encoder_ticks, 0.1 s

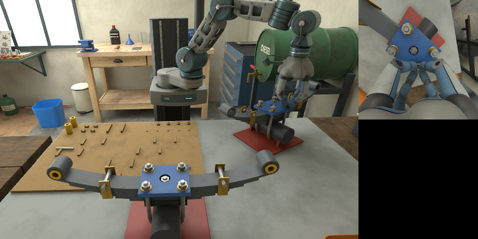R joints -41 -7 29 77 0 74 -65, 486 438 168, 0 0 -100, -38 93 0, 13, tips 0 -16 157, 16 0 157, 0 16 157, -16 0 157. Torso joints 592. Base. Camera 1216 36 487, -89 1 -46, 2 100 -2
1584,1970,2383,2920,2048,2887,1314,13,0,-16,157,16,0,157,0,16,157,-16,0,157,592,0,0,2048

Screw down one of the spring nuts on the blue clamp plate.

1540,2028,2379,2923,2052,2888,1597,0,0,-7,153,1,0,150,0,3,150,-2,0,149,591,0,0,2048
